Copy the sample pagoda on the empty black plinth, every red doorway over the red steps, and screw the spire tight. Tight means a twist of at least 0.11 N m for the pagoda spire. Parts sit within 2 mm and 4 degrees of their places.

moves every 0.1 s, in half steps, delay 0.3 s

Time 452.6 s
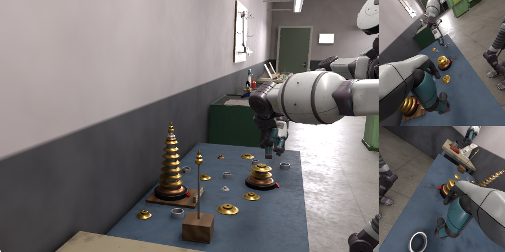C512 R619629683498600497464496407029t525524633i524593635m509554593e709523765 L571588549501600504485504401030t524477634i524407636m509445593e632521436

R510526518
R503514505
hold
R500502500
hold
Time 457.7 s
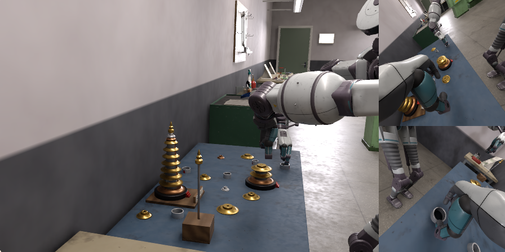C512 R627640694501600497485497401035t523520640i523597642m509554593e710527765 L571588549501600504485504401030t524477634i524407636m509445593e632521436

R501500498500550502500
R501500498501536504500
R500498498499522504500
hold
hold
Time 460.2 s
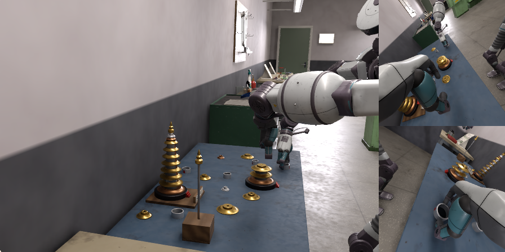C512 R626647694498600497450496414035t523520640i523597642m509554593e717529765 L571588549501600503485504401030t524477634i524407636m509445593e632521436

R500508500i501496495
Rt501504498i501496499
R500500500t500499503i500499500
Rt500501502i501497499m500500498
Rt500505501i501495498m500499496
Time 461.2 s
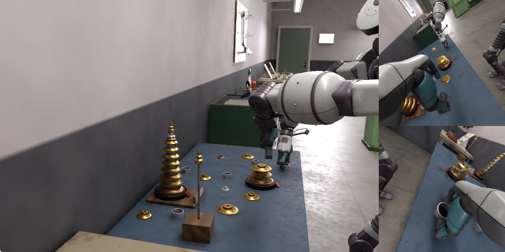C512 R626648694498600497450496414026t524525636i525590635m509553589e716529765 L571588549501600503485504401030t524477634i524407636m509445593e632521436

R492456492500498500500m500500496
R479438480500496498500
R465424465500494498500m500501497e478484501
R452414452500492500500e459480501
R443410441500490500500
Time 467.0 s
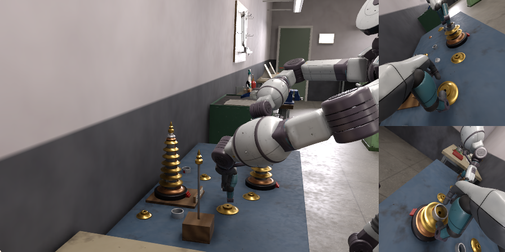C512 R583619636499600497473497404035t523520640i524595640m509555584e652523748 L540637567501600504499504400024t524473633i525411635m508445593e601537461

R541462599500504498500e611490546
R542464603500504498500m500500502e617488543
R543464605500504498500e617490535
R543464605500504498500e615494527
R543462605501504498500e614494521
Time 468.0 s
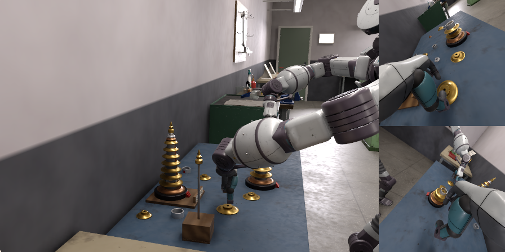C512 R604599683498600496467496406035t523520639i524596640m509555593e704518765 L540637567501600504499504400024t524473633i525411635m508445593e601537460

R533472581
R522480559501502498500
R512488536
R504494518
hold
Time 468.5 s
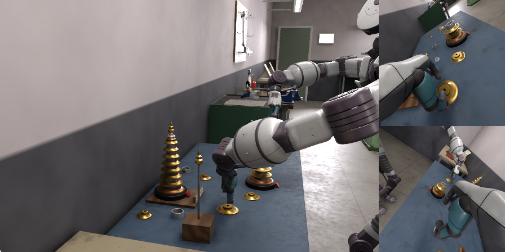C512 R614590708498600496463495407035t523520639i524596640m509555593e727519765 L540637567500600504499504400024t524473633i525411635m508445593e601537460

hold
hold
L500504502
L499510502
L498516500
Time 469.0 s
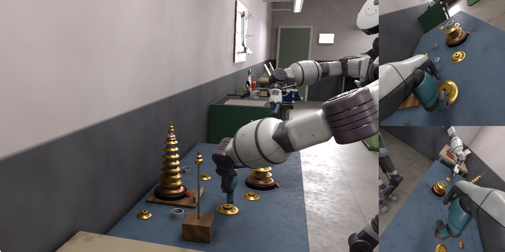C512 R616588713499600497463496407035t523520639i524596640m509555593e730519764 L540637567501600504499504400024t524473633i525411635m508445593e601537460

L498522500499498502500e495502505
L498526500e494504508
L498524500500500500500e494508508
L498522500
L500520500
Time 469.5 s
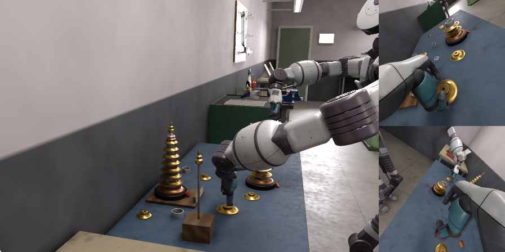C512 R616588713499600497463497407035t523520639i524596640m509555593e730519764 L539640567500600503500503400024t524473633i525411635m508445593e600538461

L500516500
L500516500
L500512500
Lt500500501
L500508500i500500501
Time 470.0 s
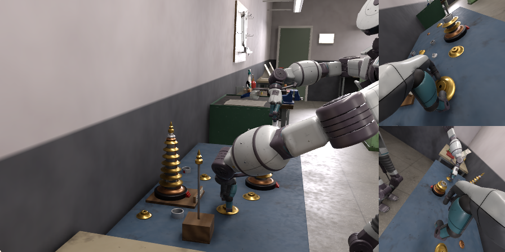C512 R616588713499600497463497407035t523520639i524596640m509555593e730519764 L539646567500600503499503400024t524473633i525411635m508445593e599540463

hold
Lt500500501
hold
L501508498t500499501i500501501
L501502498t500495500i500505500
L501496498
L501494498t500498500i501505500
Lt500502500i501505500
Lt500500499i500502499
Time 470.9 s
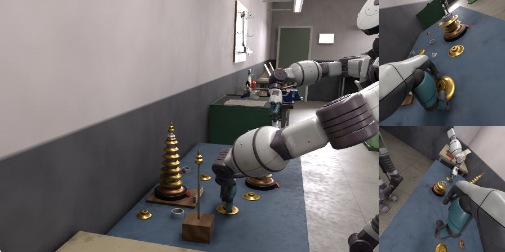C512 R616589713499600497463497407035t523520639i524596640m509555593e730519764 L539646567500600503500503400022t524471633i525412635m508445593e599541463

Lt501493498i501507497m500500497
Lt501486496i502512494m500501496
Lt502484495i503515493m500500496
Lt501483494i503517492m500500496
Lm500500496
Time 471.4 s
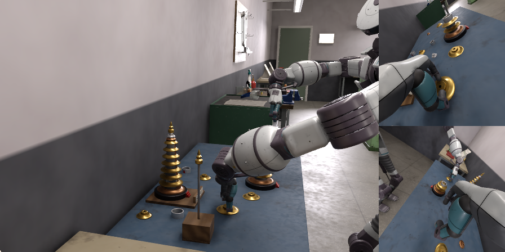C512 R616588713499600497463497407035t523520639i524596640m509555593e730519764 L539646567500600503500503400018t524470633i526417635m509445591e600540463

Lm500500496
Lm500500496
hold
Lm500500496
hold
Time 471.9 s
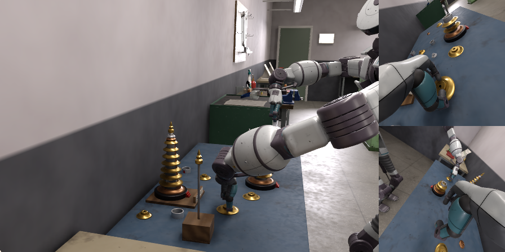C512 R616588713499600497463497407035t523520639i524596640m509555593e730519764 L539645567500600503500503400017t524469634i526417636m509446585e600540463

L500496502
L500488502m500499498
L501474504
L504458509
L514440525500496500500e499468494
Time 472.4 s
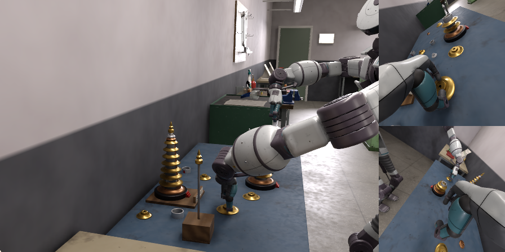C512 R616589713499600497463497407035t523520639i524596640m509555593e730519764 L540645567500600503500503400017t524469634i526417636m509445580e600540462

L522430542500492500500e495460497
L530424561500490500500e492460502
L539422573500490500500e486460509
R500502500 L543418580500490500500e481458515
L544420582500490500500e478460520
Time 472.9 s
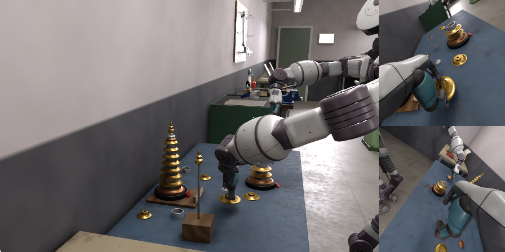C512 R616588713499600497463497407035t523520639i524596640m509555593e730519764 L542634572500600503502503400018t524469634i526418635m509444578e600534461

L545428586502490500500e473464527
L549442587502488500500
L552462593500488500500
L554478600500488500500
L554492602502488500500e451504573
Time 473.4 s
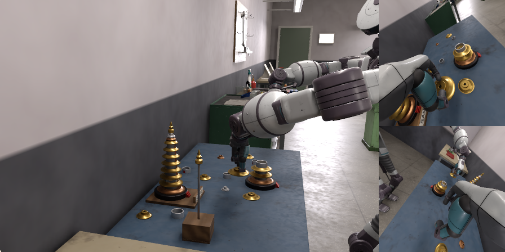C512 R616589713499600497463497407035t523520639i524596640m509555593e730519764 L555612595499600503513503401018t524469634i526418635m509444578e593522468

L551498597502490500500
L543502580500492500500
L534508558500494500500
L520508532502496501500
L509508512
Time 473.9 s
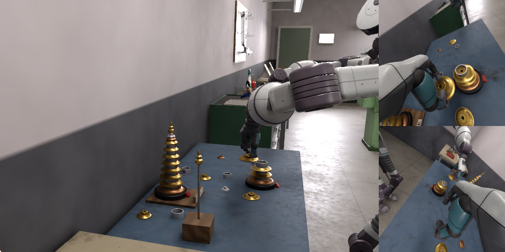C512 R616589713499600497463497407035t523520639i524596640m509555593e730519764 L568609621500600503523503403018t524469634i526418635m509444578e581524485

hold
L500500500t502482492i503516493
hold
hold
hold
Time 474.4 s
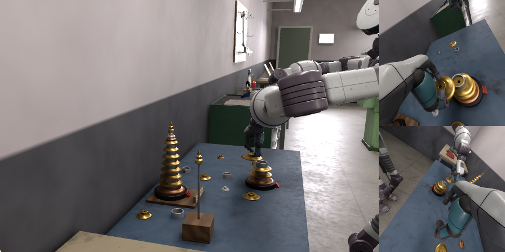C512 R616589713499600497463497407035t523520639i524596640m509555593e730519764 L572611627499600504525504403018t524469634i526418635m509444578e579528489

hold
hold
L505498503
L512500507
L524504513
L533506519
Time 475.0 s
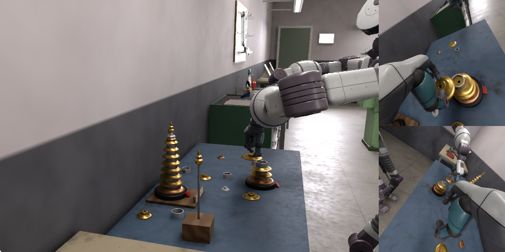C512 R616589713499600497463497407035t523520639i524596640m509555593e730519764 L572611627499600504525504403017t524469634i526417636m509444578e579528489

L538508522e491514525
L538508524
L531510519
L524512513
L514514507
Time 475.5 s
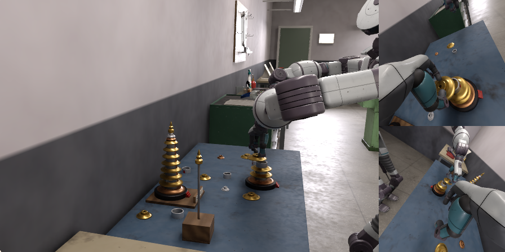C512 R616589713499600497463497407035t523520639i524596640m509555593e730519764 L578613631499600504525504403017t524469634i526417636m509444578e578531492

L507516503
L502514500
L500512500
L500510500
L500506500
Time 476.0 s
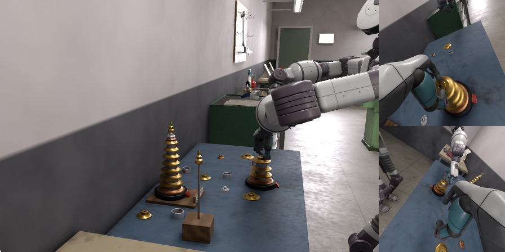C512 R616589713499600497463497407035t523520639i524596640m509555593e730519764 L584617634499600504525504403017t524469634i526417636m509444578e577536496

hold
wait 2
L500506500t501491497i501509497
Lt499500500i500501500
Lt500501500i500499500
hold
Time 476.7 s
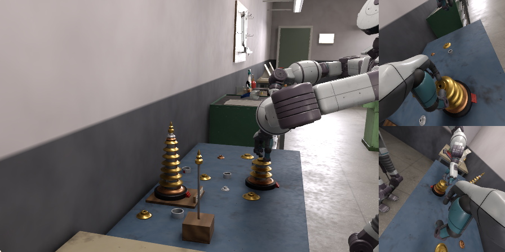C512 R616589713499600497463497407035t523520639i524596640m509555593e730519764 L584619634499600504525504403017t524468634i526417636m509444578e577537496

Lt500502500i500498500
L500500500t500502500i500498500
Lt500506501i499494500m500500501
Lt500507501i499491499m500501506
Lt500505499i499494499m500502509
Lm500502509
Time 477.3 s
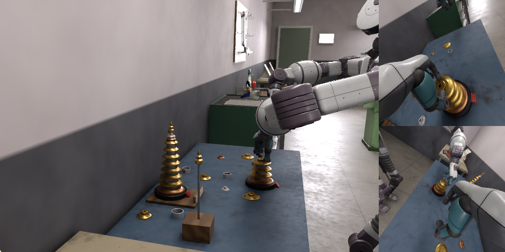C512 R616589713499600497463497407035t523520639i524596640m509555593e730519764 L584619634499600504525504403021t524471634i526415636m509444578e577537496

Lt501500499m500500507
Lm500499505
L500496500
L500492500m500500502
L500482500498498500500m500500501
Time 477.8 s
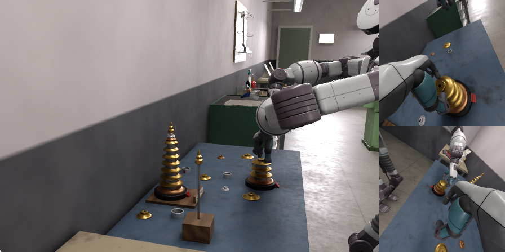C512 R616589713499600497463497407035t523520639i524596640m509555593e730519764 L584619634499600504525504403029t524477633i525407635m509447589e577537496

L498470499e496474499
L489462490500496500500e501470487
L474462475500488500500e510474471
L453472456500478500500e519482457
L430484438500468500500
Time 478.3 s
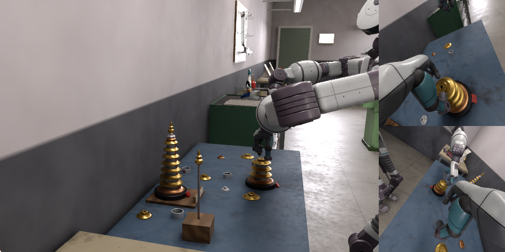C512 R616589713499600497463497407035t523520639i524596640m509555593e730519764 L583615634499600503526503404029t525476633i525407635m509446593e577533495

L415494425500462500500
L407498417500458500500
L404500415500456500500e536496442
L404500415498456500500e532494452
L404500415499456502500e529496458
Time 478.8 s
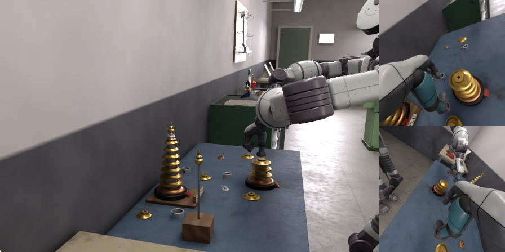C512 R616589713499600497463497407035t523520639i524596640m509555593e730519764 L570609621498600503547503412029t525476633i525407635m509446593e583531483

L404502413499456502500e528498463
L404502413499456502500e524500470
L402500414499456502500e519496475
L405506417498454500500
L407512419498454500500
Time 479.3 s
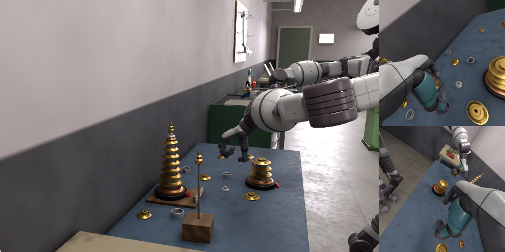C512 R616589713499600497463497407035t523520639i524596640m509555593e730519764 L541609596498600502580503440029t525476633i525407635m509446593e593530468

L412528422499456502500
L414544423499456502500e497516507
L417562427499456502500e490522517
L418570431499456502500e485528524
L425578435499458502500e484536528
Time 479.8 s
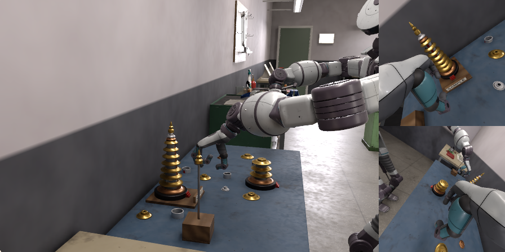C512 R616589713499600497463497407035t523520639i524596640m509555593e730519764 L517613574497600501597503477029t525476633i525407635m509446593e595533466

L429572441499460502500e483536533
L441568448499466502500e483534533
L456558463499474502500e486530528
L474544477499484502500e490522521
L490526492
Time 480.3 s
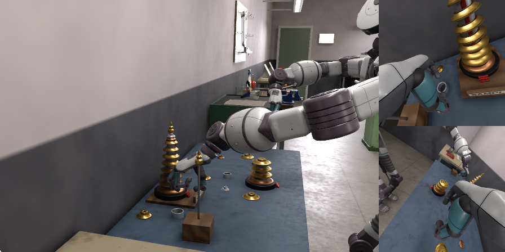C512 R616589713499600497463497407035t523520639i524596640m509555593e730519764 L498629558498600500599502513029t525476633i525407635m509446593e592539472

L498512500
L500506502
hold
hold
hold
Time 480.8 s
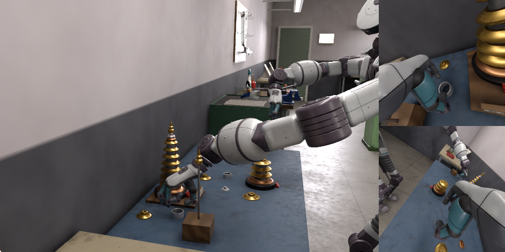C512 R616589713499600497463497407035t523520639i524596640m509555593e730519764 L491639552497600499597503525029t525476633i525407635m509446593e590544476

L500504500t499502503i499498503
L500508498
L500516498
L500522498
L500526500
L500524500
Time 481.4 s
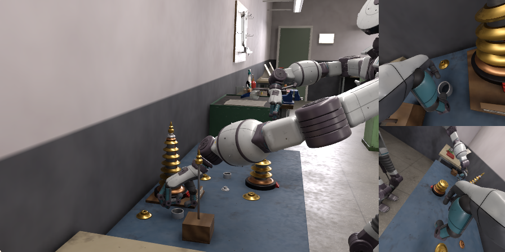C512 R616589713499600497463497407035t523520639i524596640m509555593e730519764 L491641551497600499597503525032t524478636i524405638m509446593e590545476

L500520500
L500516500
L500512500
hold
L500502500
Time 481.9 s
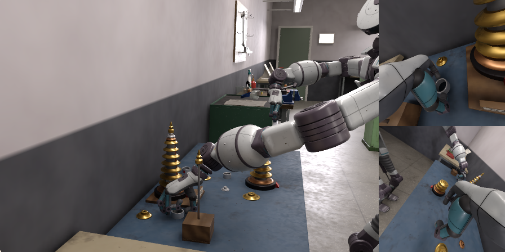C512 R616589713499600497463497407035t523520639i524596640m509555593e730519764 L491646551497600499597503525032t524478636i524405638m509446593e590547478

hold
hold
L500502498t501496497i501504497
Lt500494497i501505497
L500502500t500495498
Li501503499
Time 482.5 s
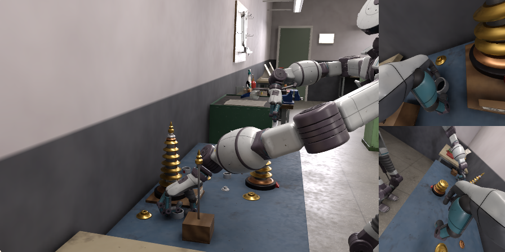C512 R616589713499600497463497407035t523520639i524596640m509555593e730519764 L491648551497600499597503525032t524478636i524406638m509446593e590548478

Lt500502501i500502499
Lt500500501i500504499m500500498
Lt501496500i501506498m500501496
Lt501494499i501506498
Lt501492497i501507499m500500496
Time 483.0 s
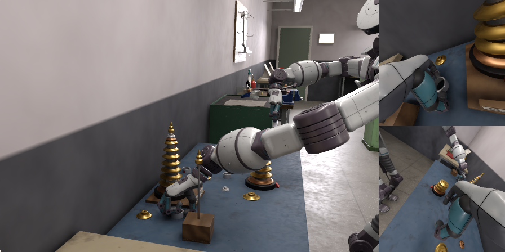C512 R616589713499600497463497407035t523520639i524596640m509555593e730519764 L491648551497600499597503525026t524475634i525410635m509446593e590548478

L500496500i501507499m500500496
L502488500m500500496
L504474501500502500500m500500496e500482490
L513462503500508500500m500500496e504474483
L530450505500520500500
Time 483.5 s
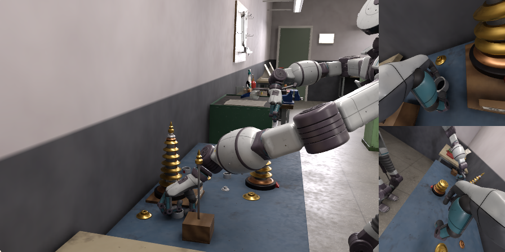C512 R616589713499600497463497407035t523520639i524596640m509555593e730519764 L491647551497600499597504525023t524473633i525412635m509446586e590548478

L547440510500532500500m500499497
L571440512500546498500
L584436517500558498500
L592434518501564498500m500499498e554450430
L595434519501564498500e553448436
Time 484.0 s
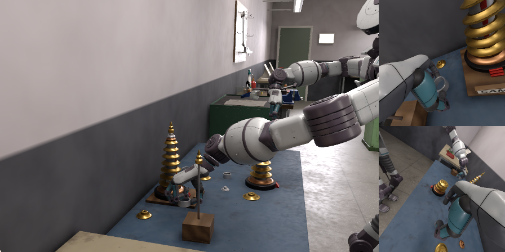C512 R616589713499600497463497407035t523520639i524596640m509555593e730519764 L499636553496600499600504508023t524473633i525412635m509446581e593542471

L595434519501564498500e554452442
L595436519503564497500e552454449
L594436517503564495500e549460456
L595436519501564496500
L593432520501566496500
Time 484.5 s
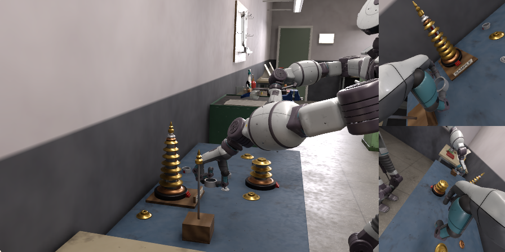C512 R616589713499600497463496407035t523520639i524596640m509555593e730519764 L526617558495600501585504448024t524473633i525412635m509444578e610527451

L595438519501566496500
L595434521503564495500
L594436523503564495500
L585444532501564496500
L573460543499564494500e470488519
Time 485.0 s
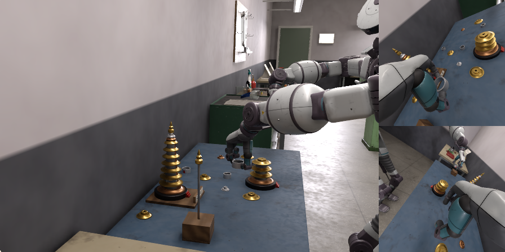C512 R616589713499600497463496407035t523520639i524596640m509555593e730519764 L549602562496600502547503412024t524473633i525412635m509444578e618522444

L554482565499566494500e434490544
L536500586501566496500
L523516601501564496500
L517524609499564496500
L518530613499564496500e387518625
